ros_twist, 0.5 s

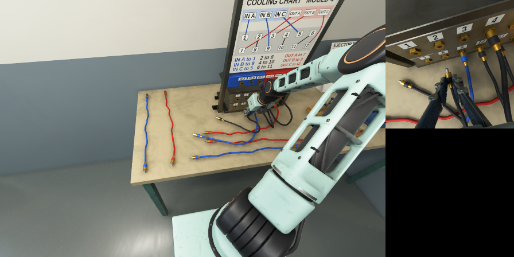R 565 -277 60, 42 0 -91, 0 -100 0, 15. Base. Head -9 50. Camera -5 123 690, 63 -10 -77, -16 -99 0

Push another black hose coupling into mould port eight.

twist: {linear: {x: 0.052, y: -0.005, z: 0.002}, angular: {x: 0.00, y: 0.02, z: -0.04}}
gripper: {position: 0.000}
cmd_vel: {linear: {x: 0.000, y: 0.000}, angular: {z: 0.000}}
head: {pan: 0.00, tilt: 0.00}
